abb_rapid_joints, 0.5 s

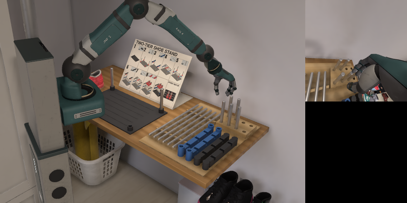R joints 17 39 93 12 10, 684 -166 209, 3 10 -99, 91 -42 -2, 31, tips 15 24 125, 24 69 126, 7 70 125. Torso joints 698. Base. Camera -290 -1240 929, 43 76 -48, 88 -48 2
MoveAbsJ [16.8,38.7,92.6,12.4,10.1], vmax, fine, tool0;
g_MoveTo 30.6;
Set_thumb [15.2,23.9,124.7];
Set_index [23.7,69.2,125.6];
Set_middle [6.7,69.8,125.3];
Set_torso [697.9];
Set_base [0.0,0.0,0.0];

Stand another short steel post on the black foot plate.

MoveAbsJ [20.2,52.0,73.0,18.2,10.9], vmax, fine, tool0;
Set_thumb [15.3,23.5,124.7];
Set_middle [6.7,70.1,125.5];
Set_base [0.2,0.0,0.0];
